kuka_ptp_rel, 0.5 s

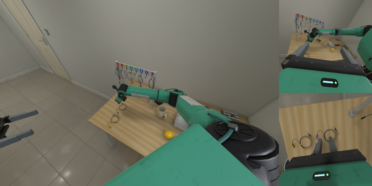R joints 55 31 -68 84 -131 68 15, 706 -152 134, 37 14 -92, 55 -83 10, 24. L joints 14 57 -3 121 129 -61 137, 474 230 466, 13 -98 -15, -97 -16 18, 110. Torso joints 766. Base. Head -29 44. Camera 128 -38 782, 63 -35 -69, -48 -88 0

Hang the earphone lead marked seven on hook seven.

R: PTP_REL {A1 -4.98, A2 -2.70, A3 -0.46, A4 -9.08, A5 2.18, A6 -10.60, A7 -6.80}
